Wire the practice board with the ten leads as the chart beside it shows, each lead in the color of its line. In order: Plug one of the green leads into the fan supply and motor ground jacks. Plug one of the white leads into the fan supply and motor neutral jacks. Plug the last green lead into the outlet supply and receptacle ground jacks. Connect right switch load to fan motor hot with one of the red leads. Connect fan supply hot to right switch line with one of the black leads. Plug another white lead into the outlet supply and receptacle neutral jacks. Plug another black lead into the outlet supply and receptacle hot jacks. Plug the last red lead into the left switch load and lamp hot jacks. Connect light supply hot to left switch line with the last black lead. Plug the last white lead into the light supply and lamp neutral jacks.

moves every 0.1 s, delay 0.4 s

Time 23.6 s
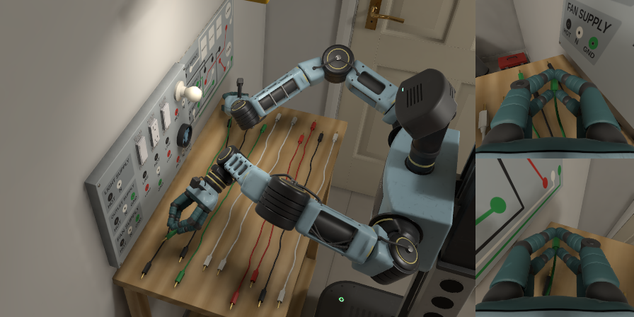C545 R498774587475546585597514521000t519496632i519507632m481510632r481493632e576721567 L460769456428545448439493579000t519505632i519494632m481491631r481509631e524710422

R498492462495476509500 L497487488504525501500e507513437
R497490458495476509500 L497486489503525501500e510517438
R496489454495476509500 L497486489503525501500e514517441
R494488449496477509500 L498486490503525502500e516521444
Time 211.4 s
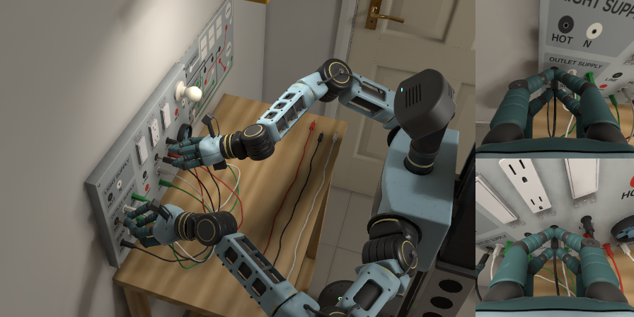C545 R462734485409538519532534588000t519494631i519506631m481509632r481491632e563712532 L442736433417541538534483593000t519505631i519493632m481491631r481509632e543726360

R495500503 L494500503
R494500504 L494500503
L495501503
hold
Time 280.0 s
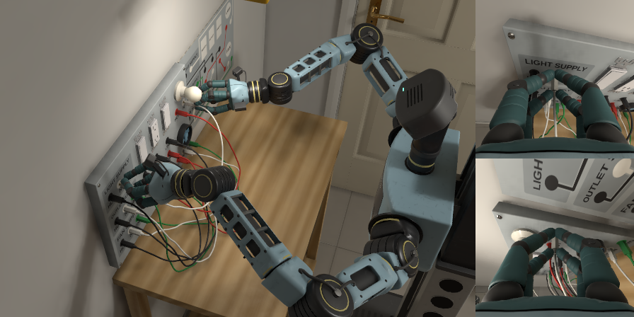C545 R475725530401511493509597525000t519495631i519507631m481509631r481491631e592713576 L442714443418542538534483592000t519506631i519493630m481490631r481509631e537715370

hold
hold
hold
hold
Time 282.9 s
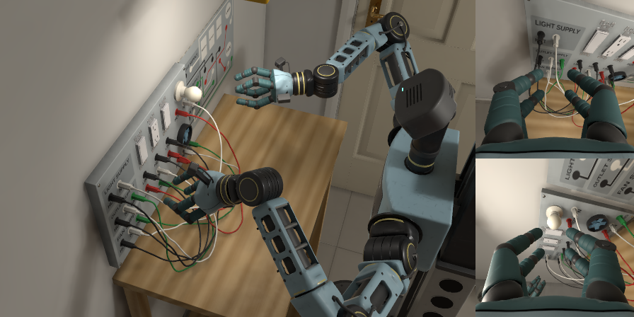C545 R506708520400508496507597522037t519473631i519527631m481527631r481473631e612704579 L473714432426557536531482593038t519528631i519473631m481473631r481527631e548722357

R512493496
R505497499
hold
hold
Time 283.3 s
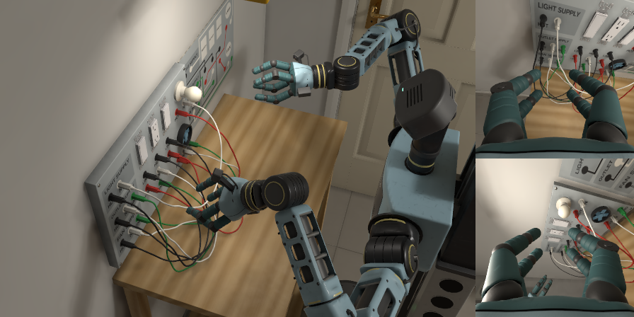C545 R516701515401510493509597524039t519472631i519528631m481528631r481472631e618702578 L483715428427559535531483594040t519528631i519472631m481472631r481528631e551727354

L502499500
hold
hold
R502499501 L503499501
hold
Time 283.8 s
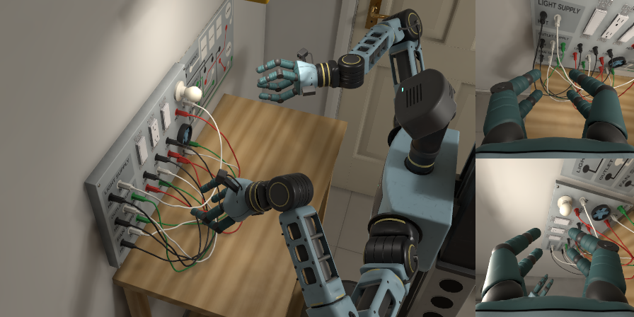C545 R517700515401511493509597524039t519472631i519528631m481528631r481472631e618701578 L484715428427559535531483594040t519528631i519472631m481472631r481528631e552727354

hold
hold
L501499500
hold
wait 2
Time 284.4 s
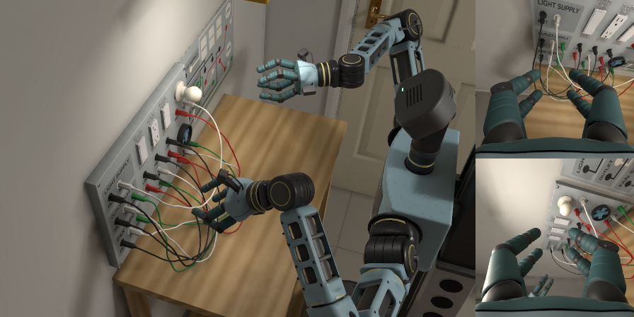C545 R517700515401511493509597524039t519472631i519528631m481528631r481472631e618702578 L484715428427559535531483594040t519528631i519472631m481472631r481528631e552727354

hold
hold
hold
hold
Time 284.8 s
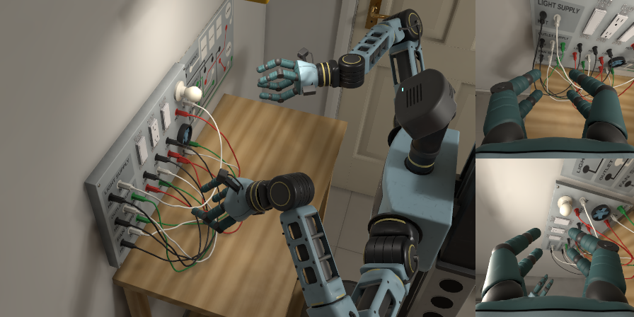C545 R517700515401511493509597524039t519472631i519528631m481528631r481472631e618702578 L484715428427559535531483594040t519528631i519472631m481472631r481528631e552727354

hold
hold
hold
hold
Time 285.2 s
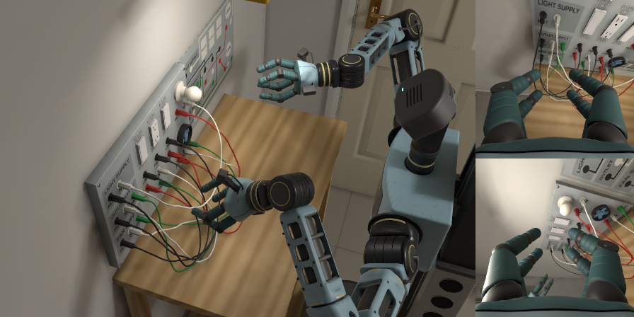C545 R517700515401511493509597524039t519472631i519528631m481528631r481472631e618702578 L484715428427559535531483594040t519528631i519472631m481472631r481528631e552727354

done
